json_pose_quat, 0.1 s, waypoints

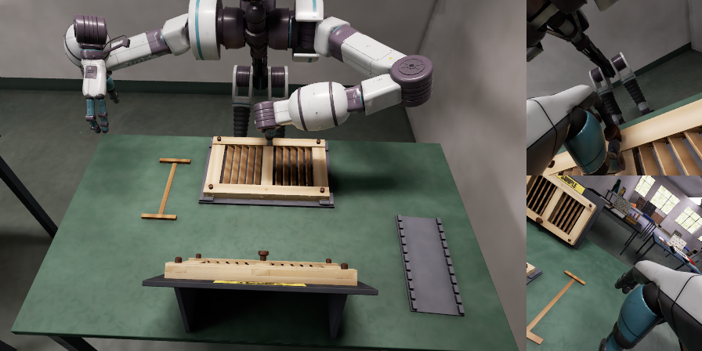R 501 -459 279, 0 0 -100, 100 0 0, 119, tips 21 -14 152, 30 130 154, 6 130 155. L 367 53 61, -4 0 -100, 98 18 -4, 13, tips 24 -34 133, 27 -80 135, 9 -56 78. Base. Camera 1401 80 1055, -64 -3 -76, -4 100 0
{"right": {"position": [0.501, -0.459, 0.279], "rotation": [0.002, 0.707, 0.707, -0.001], "gripper": 0.119, "thumb": [0.021, -0.014, 0.152], "index": [0.030, 0.130, 0.154], "middle": [0.006, 0.130, 0.155]}, "left": {"position": [0.367, 0.053, 0.061], "rotation": [0.016, -0.639, -0.769, 0.015], "gripper": 0.013, "thumb": [0.024, -0.034, 0.133], "index": [0.027, -0.080, 0.135], "middle": [0.009, -0.056, 0.078]}, "base": [0.000, 0.000, 0.000]}

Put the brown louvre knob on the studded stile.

{"right": {"position": [0.502, -0.459, 0.279], "rotation": [0.000, 0.707, 0.707, 0.000], "thumb": [0.021, -0.013, 0.152]}, "left": {"position": [0.369, 0.052, 0.060], "rotation": [0.015, -0.642, -0.767, 0.014], "gripper": 0.000, "thumb": [0.024, -0.040, 0.131], "index": [0.027, -0.072, 0.132]}}
